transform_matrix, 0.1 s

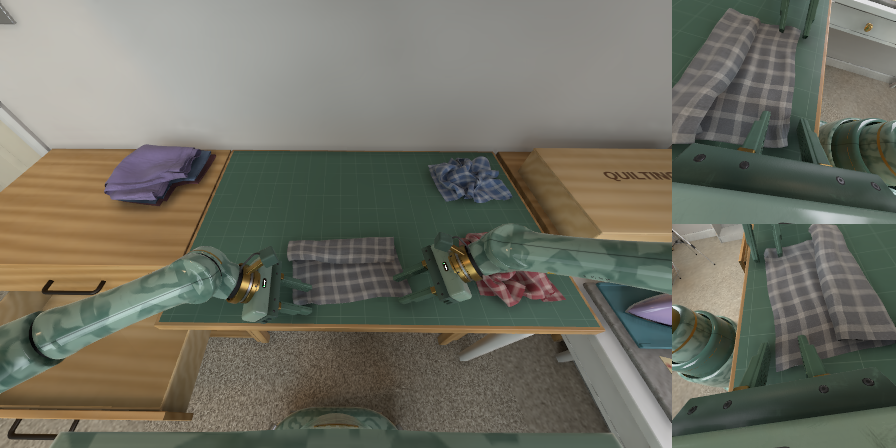R 384 -142 816, -6 74 -67, 99 10 3, 39. L 361 65 816, 7 -75 -66, -100 -7 -2, 39. Base. Head 0 52. Camera 159 0 1323, 62 0 -78, 0 -100 0
right matrix: -0.089 0.994 -0.056 0.384 0.661 0.101 0.743 -0.142 0.745 0.029 -0.666 0.816; gripper: 0.039
left matrix: 0.028 -0.997 0.065 0.361 -0.660 -0.067 -0.748 0.065 0.751 -0.022 -0.660 0.816; gripper: 0.039
base: 0.000 0.000 0.000
head: 0.002 0.901

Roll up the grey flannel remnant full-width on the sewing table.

right matrix: -0.088 0.995 -0.057 0.385 0.662 0.101 0.743 -0.142 0.745 0.028 -0.667 0.814
left matrix: 0.028 -0.997 0.065 0.361 -0.660 -0.067 -0.748 0.065 0.750 -0.022 -0.661 0.815
head: 0.002 0.902
